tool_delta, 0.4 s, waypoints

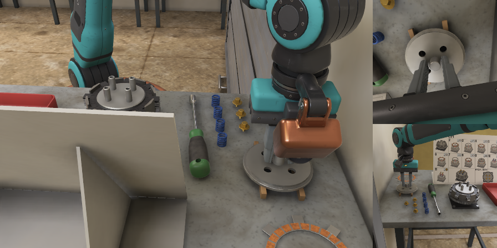R 147 352 384, 0 100 0, 100 0 -7, 24. Camera 391, 0 61 79, 100 0 0

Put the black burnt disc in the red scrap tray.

R509457438500500475500
